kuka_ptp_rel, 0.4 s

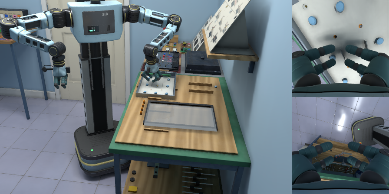R joints 84 76 -101 125 -102 78 65, 372 -290 110, -1 -1 -100, -97 26 0, 28, tips 19 -22 109, 19 22 109, -19 23 109, -19 -23 109. L joints 66 68 -96 123 -113 81 97, 334 272 44, -10 13 -99, 80 60 0, 19, tips 19 17 109, 19 -18 109, -19 -18 109, -19 17 109. Torso joints 734. Base. Camera 1775 -388 777, -81 35 -47, 38 92 2

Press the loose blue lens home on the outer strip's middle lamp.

R: GRIP(28.6)
L: PTP_REL {A1 -0.36, A2 -0.29, A3 -0.08, A4 1.23, A5 -0.83, A6 -0.21, A7 -0.79}
L: GRIP(18.7)
